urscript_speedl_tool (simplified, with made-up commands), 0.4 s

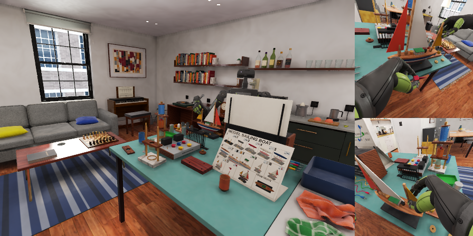R 268 394 1839, 48 74 -47, -67 -4 -74, 17, tips 16 31 124, 23 63 126, 6 63 125, -10 41 61, -21 40 56. L 512 475 1778, -40 68 62, 84 -1 55, 2, tips 15 -35 124, 16 -60 125, 7 -45 62, -10 -43 56, -22 -42 51. Base. Camera 1404, 1 24 97, 100 -3 0

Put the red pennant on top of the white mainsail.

right: speedl(in_tool([0.003, 0.000, -0.041, 0.00, 0.00, 0.00]), a=5)
right: rq_move(208)
right: set_thumb([0.000, 0.000, 0.000])
right: set_index([0.000, 0.000, 0.000])
right: set_middle([0.000, 0.000, 0.000])
right: set_ring([0.000, 0.000, 0.005])
right: set_little([0.000, -0.002, 0.008])
left: speedl(in_tool([0.048, -0.015, -0.030, 0.03, -0.03, 0.00]), a=5)
left: rq_move(255)
left: set_thumb([0.003, -0.002, 0.000])
left: set_index([0.001, -0.003, 0.002])
left: set_middle([0.000, 0.000, 0.000])
left: set_ring([0.000, 0.000, 0.000])
left: set_little([0.000, 0.000, 0.000])
set_base([0.000, 0.000, 0.000])
